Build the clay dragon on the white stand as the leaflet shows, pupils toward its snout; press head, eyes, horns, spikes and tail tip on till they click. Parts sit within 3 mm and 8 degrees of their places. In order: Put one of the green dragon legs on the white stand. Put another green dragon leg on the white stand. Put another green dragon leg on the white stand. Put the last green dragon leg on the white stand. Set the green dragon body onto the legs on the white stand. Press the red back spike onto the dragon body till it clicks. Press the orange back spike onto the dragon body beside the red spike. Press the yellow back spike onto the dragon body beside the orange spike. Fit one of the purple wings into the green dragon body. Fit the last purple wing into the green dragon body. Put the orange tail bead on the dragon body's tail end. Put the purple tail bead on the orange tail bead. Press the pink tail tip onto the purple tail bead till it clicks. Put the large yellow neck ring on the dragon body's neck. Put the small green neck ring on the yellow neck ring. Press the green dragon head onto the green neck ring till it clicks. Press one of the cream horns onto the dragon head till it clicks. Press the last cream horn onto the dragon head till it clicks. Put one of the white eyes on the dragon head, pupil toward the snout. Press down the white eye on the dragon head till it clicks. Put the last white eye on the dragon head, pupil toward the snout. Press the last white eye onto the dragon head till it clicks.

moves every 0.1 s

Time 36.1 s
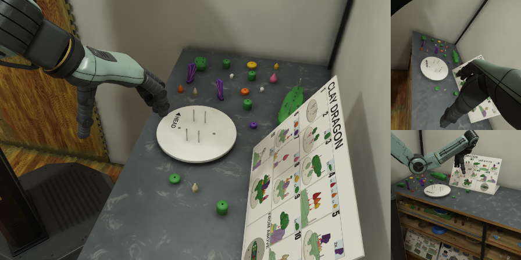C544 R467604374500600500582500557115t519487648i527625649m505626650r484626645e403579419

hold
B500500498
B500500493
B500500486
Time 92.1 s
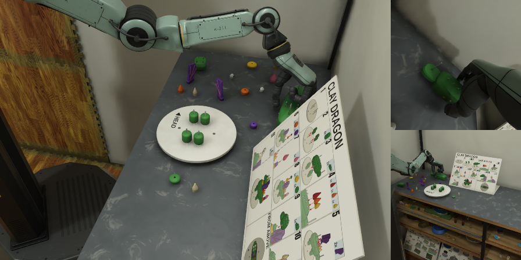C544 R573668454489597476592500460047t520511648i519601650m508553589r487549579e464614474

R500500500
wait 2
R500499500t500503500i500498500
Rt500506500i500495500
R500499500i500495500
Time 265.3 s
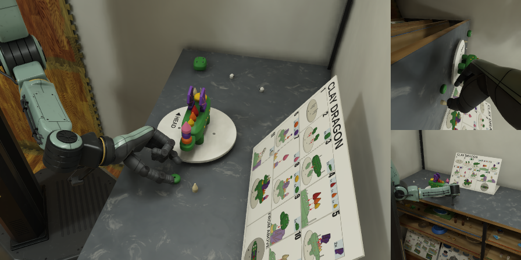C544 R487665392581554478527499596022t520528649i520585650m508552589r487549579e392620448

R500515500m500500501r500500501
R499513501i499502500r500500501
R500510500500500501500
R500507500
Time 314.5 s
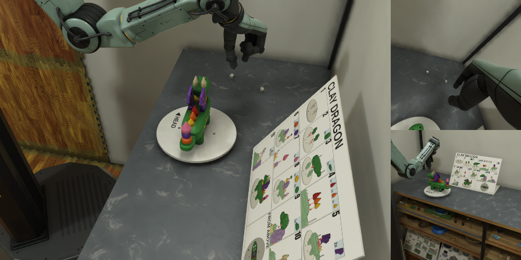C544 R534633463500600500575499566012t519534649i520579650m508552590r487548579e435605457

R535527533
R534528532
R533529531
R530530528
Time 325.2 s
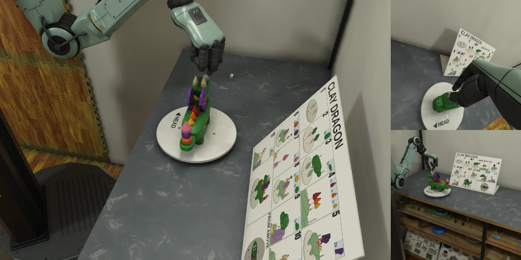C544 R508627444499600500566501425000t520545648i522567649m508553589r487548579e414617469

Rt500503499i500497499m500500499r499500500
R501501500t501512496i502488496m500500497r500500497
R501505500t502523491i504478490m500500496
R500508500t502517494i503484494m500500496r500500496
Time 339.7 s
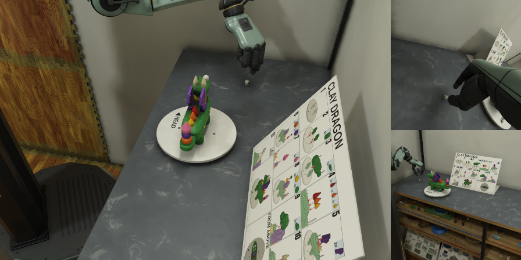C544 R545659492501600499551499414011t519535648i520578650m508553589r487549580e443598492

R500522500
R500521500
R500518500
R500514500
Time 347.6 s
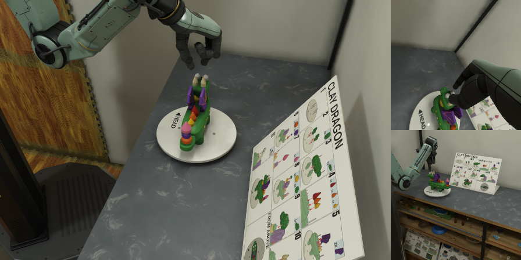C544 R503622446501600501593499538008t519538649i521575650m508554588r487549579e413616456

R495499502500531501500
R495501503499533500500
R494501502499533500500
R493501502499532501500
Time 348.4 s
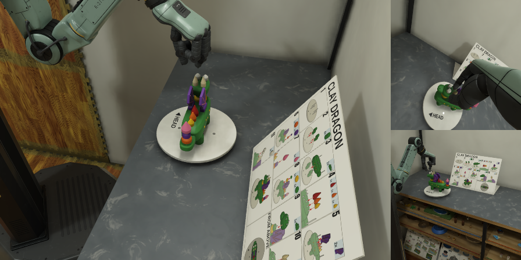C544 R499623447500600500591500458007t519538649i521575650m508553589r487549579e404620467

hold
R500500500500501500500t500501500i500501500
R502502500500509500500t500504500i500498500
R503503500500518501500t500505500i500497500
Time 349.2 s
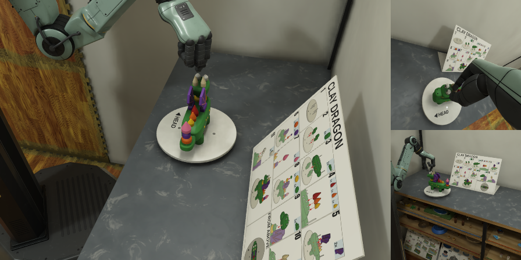C544 R501625446500600501556501417000t520544649i521570650m508553589r487549579e411618470

R505504499499528500500t500506498i500495498r500500499
R504503499499520501500t500501500i499500500r500500501
R502506499500511501500t500501499i500499500r500500501
R501509500t501507498i501493498m500500498r500500498
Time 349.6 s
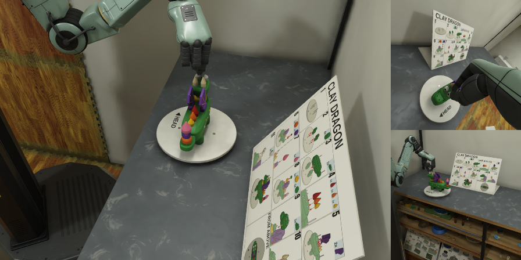C544 R503628446500600500527500404000t520547648i522568650m508553589r487548580e418615472

R500508500t502515495i503486495m500500496r500500496
R499505500t501514495i502487495
R500503500t499495502i499504502m500500503r500500502
R500503500500497500500t499498501i499502501m500500503
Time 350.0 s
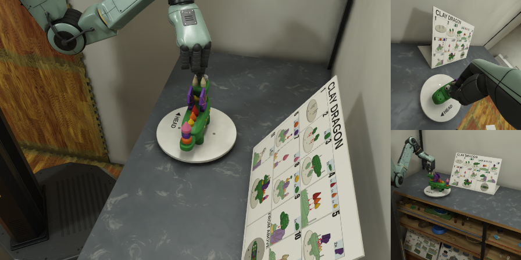C544 R503630446500600500527501404000t520550647i522564649m508553587r487548577e417616472

R500503500500486500500t500501500i500499500m500499500r500501500
R500503499500474500500t501503499i501495498m500500496r500500496
R500503499500469500500t500495501i500501500m500500501r500500501
R499503499500471500500t500493502m500500503
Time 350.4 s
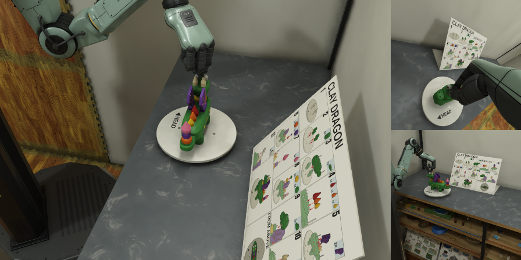C544 R503630446499600500556501417000t520549648i522565649m508553586r487549577e411618470

R500503499500483500500t500493502r500500503
Ri500501501
Rt499495501
R500500500
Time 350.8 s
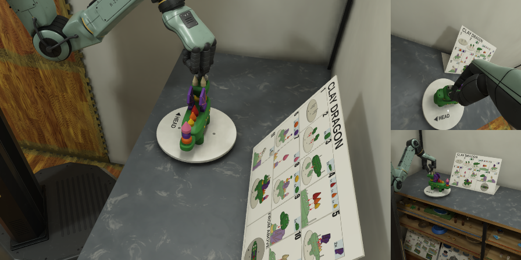C544 R503630446499600500568500426000t520545649i522567650m508552589r487549579e408619469

hold
R501501500t500499501
Rt500502500
Rt500503499
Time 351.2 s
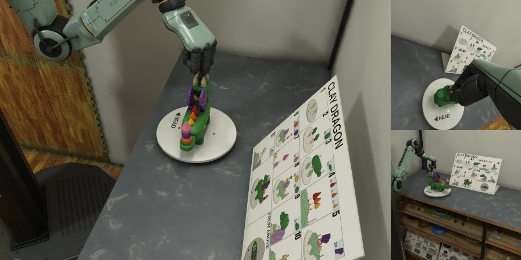C544 R504630446499600500568501426000t519543650i522567651m508552589r487549580e408619469

hold
Ri499501499
R500501500t500498500i499504499
R499501500i499503500
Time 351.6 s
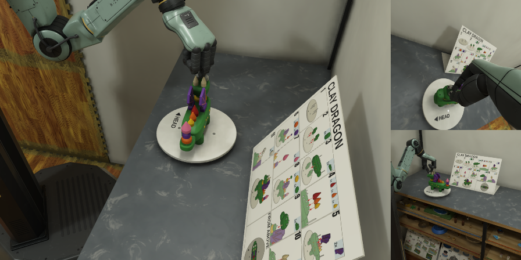C544 R504630446499600500568500426000t519544649i522568650m508552589r487549580e408619469

R499499500t500498500
R499495500
R500492500
R500490500
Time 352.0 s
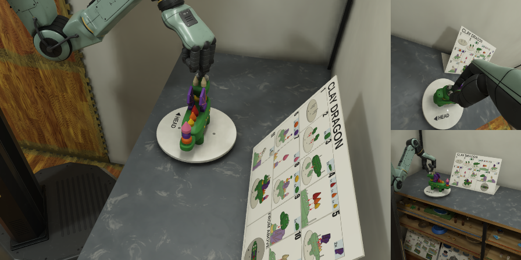C544 R503628446499600500568500426000t519542649i521571650m508552589r487549580e409619469

R495487504
R490486508500500499500
R492491507
R496497503
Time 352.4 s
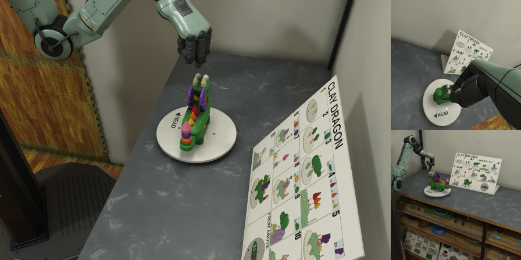C544 R500623448501600500568500426000t519542649i521571650m508552589r487549580e409619470

hold
hold
hold
R500499500
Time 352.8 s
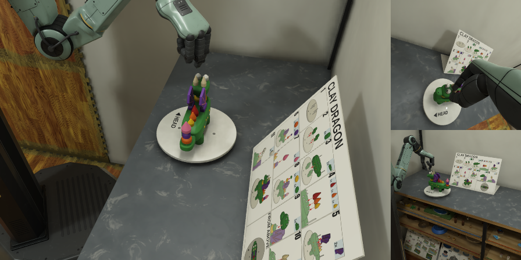C544 R500623448500600500568500426000t519542649i521571650m508552589r487549580e409619470

hold
R500499500
hold
hold
hold
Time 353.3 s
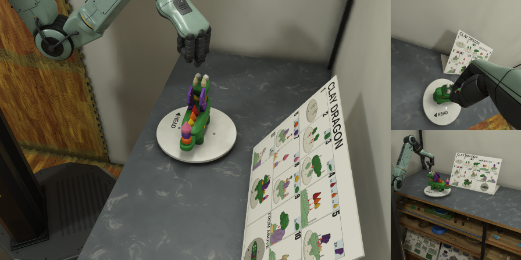C544 R500623448500600500568500426000t519542649i521571650m508552589r487549580e409619470

R503504498500509500500t500503500i500497500
R506508495500517500500t501506498i501494498m500500499r500500499
R508509495500518500500t500501500i500498500m500500501r500500501
R507508495500516500500t501503499i501496499m499500500r500499500
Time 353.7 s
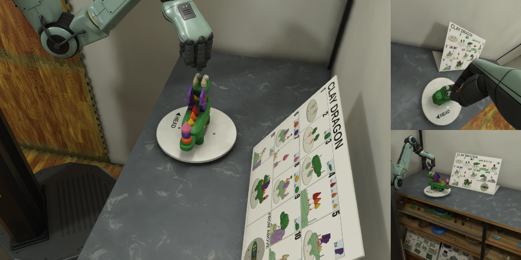C544 R503626446500600500549500413000t520545648i522567650m508552590r487549580e413618471

R503505497499510500500t501509497i502490497m500500497r500500497
Rt500499501i500501501m500501500r500500499
R500503500500500500500t500500501i499500500m500500501
R500508500m500500498r500500499
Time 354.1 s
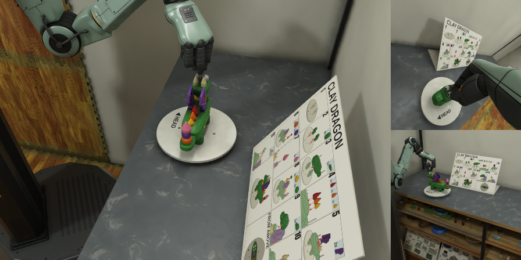C544 R503628446500600500544500410000t520547648i522565650m508553589r487548578e414617471

R500509500t500499500i500502500m500500501r500500501
R500506500m500500501
R500503500r500500502
R500503500500498500500t500499501
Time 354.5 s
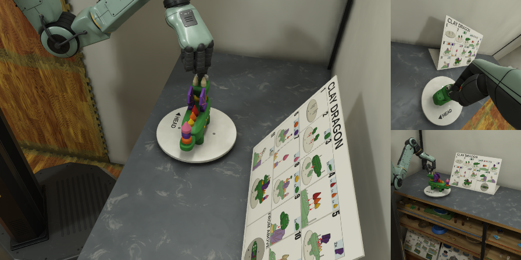C544 R503630446500600500545500411000t519546648i522567650m508553589r487548579e413617471

R500502500500491500500t500498501
R500502500500485500500
R500502500500489500500
R500501499500496500500
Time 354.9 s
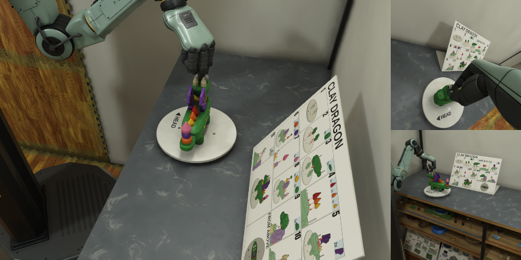C544 R503630446500600500558500418000t519544649i522567650m508553589r487548580e410619470

R500501500500499500500
hold
R500500500t500501499
Rt500498499i499503500
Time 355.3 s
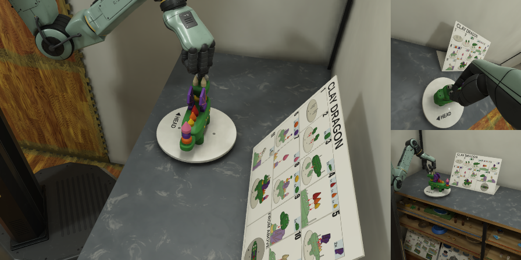C544 R503630446500600500558500419000t519544649i522567650m508553589r487548580e409619470

Ri499504500
Rt500497500
Rt500499500i500501500
R500499500
R500497500
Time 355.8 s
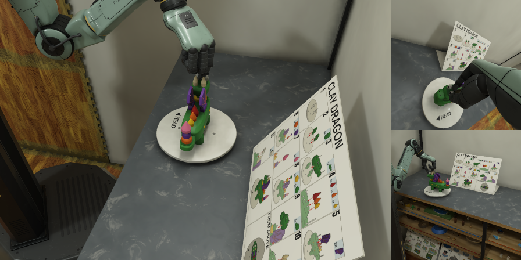C544 R503630446500600500558500419001t519542648i521570650m508553589r487548580e409619470

R500494500
R500491500
R498489501500497500500
R493486505500488500500
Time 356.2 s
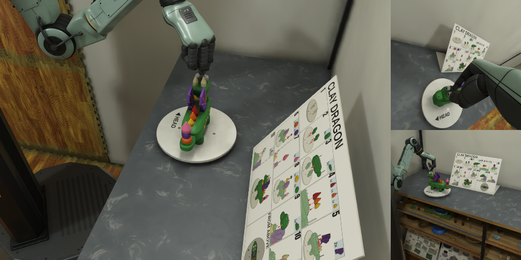C544 R503626446500600500560500420001t519542648i522570650m508553589r487548580e411618470

R490486507500482500500
R493492505500488500500
hold
hold
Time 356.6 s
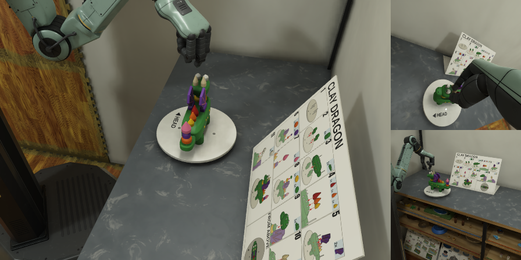C544 R500623448501600500572499431001t519542648i522570650m508553589r487548580e408619470

hold
hold
hold
R499501500
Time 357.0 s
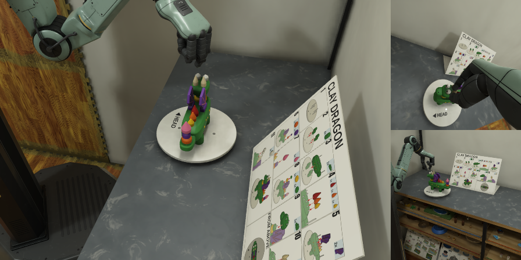C544 R500623448500600500572500431001t519542648i522570650m508553589r487548580e408619470

R500501500
hold
hold
hold
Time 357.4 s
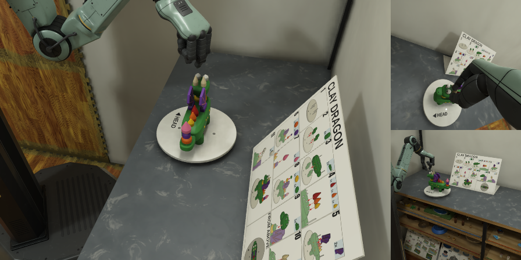C544 R500623448500600500572500431001t519542648i522570650m508553589r487548580e408619470

R501502498500505500500t500501500i500499500
R503504497500512500500t501500500i500501500
R505506497500517501500t501509497i501492497m500500498r500500499
R506507497500519501500t500500501i500500501m500499500r500500501
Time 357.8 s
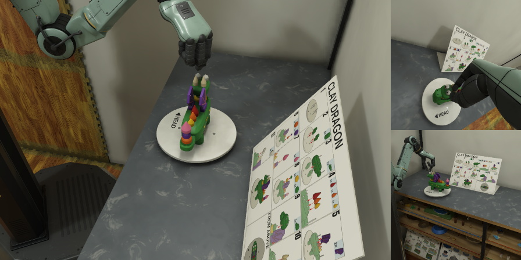C544 R502625447500600500557501418000t520546647i522566648m508553588r487548579e411618470

R505506497500516500500t500500501i500500501m500500501r500500501
R504504497500511500500t501510497i502490497m500500499r500500498
R501506499500506500500t500500501i500499500m500500501r500500499
R500508500t500504499i500497499m500500499
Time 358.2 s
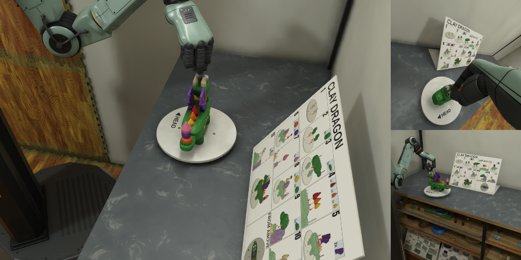C544 R503628446500600500544501410000t520547648i522565649m508552589r487548579e414617471

R500508500t500499500i500501500m500500496r500500497
R500506500t500498500i500502501m500500501r500500501
R500504500m500500502
R500503500500498500500t499498501i499502501
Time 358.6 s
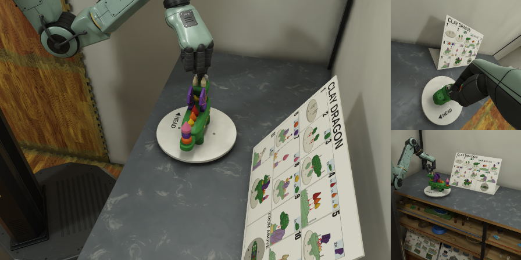C544 R503630446500600500545500411000t520547648i522567650m508552589r487548579e413617471

R500502500500491500500t500498501
R500502500500485500500
R500502500500489500500t500497501
R500501499500496500500t500498501
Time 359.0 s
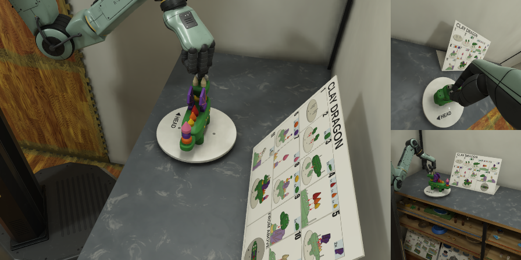C544 R503630446500600500558500419000t519544649i522568650m508552589r487548580e410618470

hold
hold
Rt500499500i500501500
Rt500498500i499503500
Ri500503500
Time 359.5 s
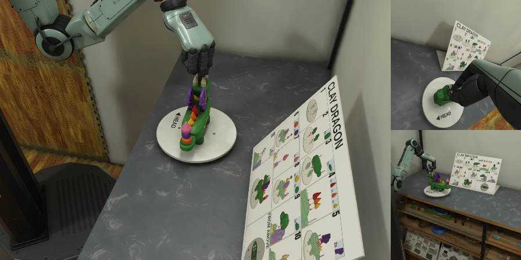C544 R503630446500600500558500419000t519542649i521569650m508553589r487548580e410619470

hold
hold
R500497500t501501499
R500494500
R500492500
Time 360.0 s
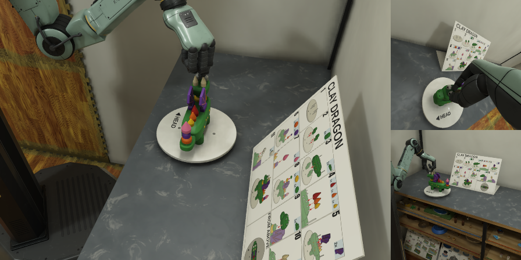C544 R503629446500600500558500419000t520542649i522570650m508553589r487548580e410618470

R499490501500498500500
R494487505500489500500
R490485507500482500500
R492490505500487500500
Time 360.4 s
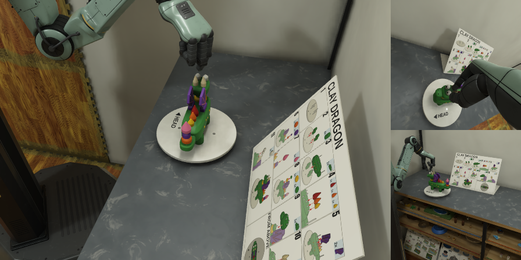C544 R501624448500600500570500428000t520542648i522571650m508553589r487548580e409619470

hold
hold
R501501500500500500500
R500500500
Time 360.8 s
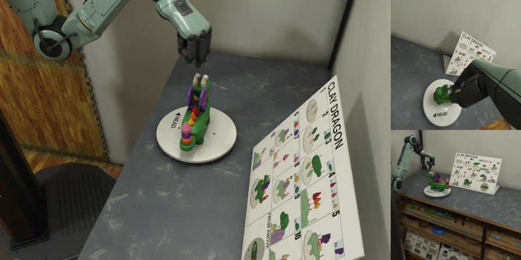C544 R501623448500600500573500431000t520542648i522571650m508553589r487548580e408619470

R499500500500501500500i500498500
R501502499500506500500i500499500
R504504498500511500500t500507498i501492497m500500499r500500498
R506506497500516500500t499500500i500498500m500500501r500501500
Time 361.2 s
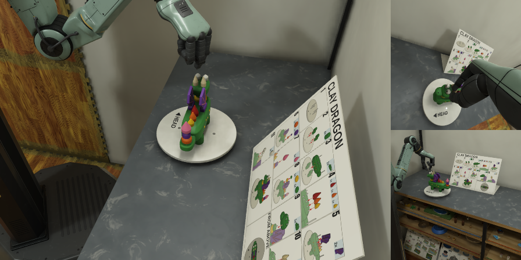C544 R501624447500600500566500425000t520544648i522567650m508553589r487548579e410619470

R506507496500519500500t500499500m500500501r500500501
R504506497500517500500t501507498i501493498m500500498r500500499
R503504498499513500500t500499501i500501500m500500499r500499500
R502506499t500499501i500499500
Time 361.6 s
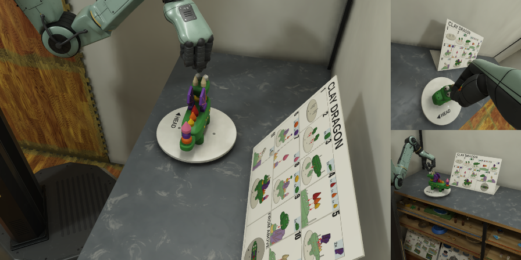C544 R503627446500600500545500411000t520547647i522564649m508553588r487548579e414617471

R501509500500501500500t499500500i500498500m500500497r500500497
R500508500t500500501i500502501m500500501r500500501
R499506499r500500501
hold
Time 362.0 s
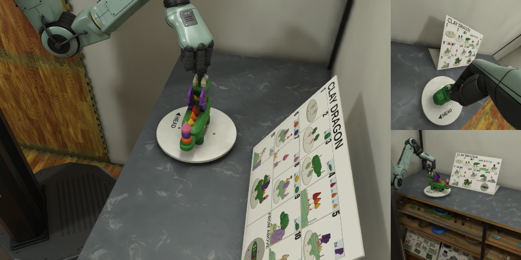C544 R503630446500600500544500410000t519545649i522566650m508552589r487548579e413617471

R500502500500499500500
R501502500500493500500
R500501500500488500500
R500500500500491500500t500501499
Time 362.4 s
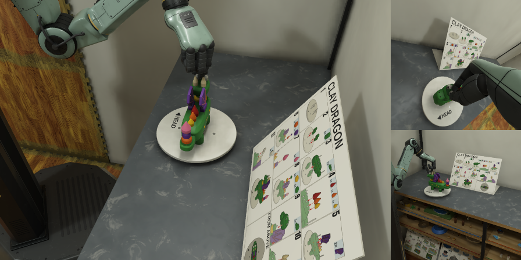C544 R503630446500600500553500415000t520544649i522568651m508552590r487548579e411618471

hold
R500501500500499500500
Ri499500499
Rt500500499i499501499
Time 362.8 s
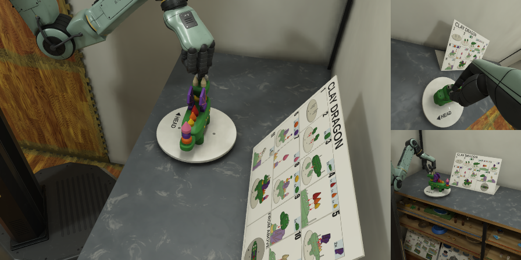C544 R503630446500600500556500417000t519544649i522568650m508552590r487548579e410618471

Rt500498499i499503499
R500499500t500498500
R500497500i500502500
R500495500i500501501
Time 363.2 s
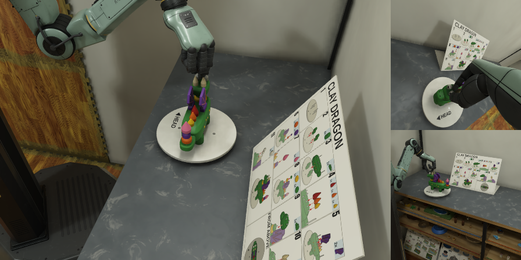C544 R503630446500600500556500417000t519542648i521570649m508553590r487548579e410618471

R500492500i500500501
R499490501500498500500
R495487504500488500500
R490485507500479500500
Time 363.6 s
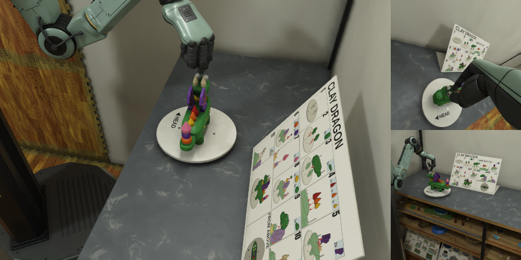C544 R502625447500600500562500422000t519542648i522570650m508553590r487548579e410618470

R492490505500485500500
R497497502500495500500
hold
hold
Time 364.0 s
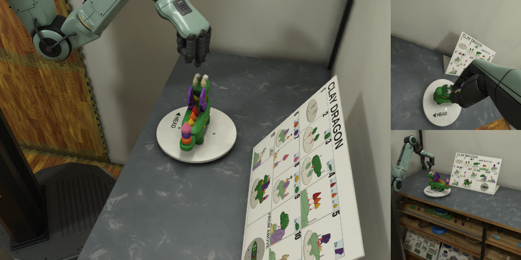C544 R500623448500600500572500431000t519542648i522570650m508553590r487548579e408619470

hold
hold
R498505500
R498511500501500500500
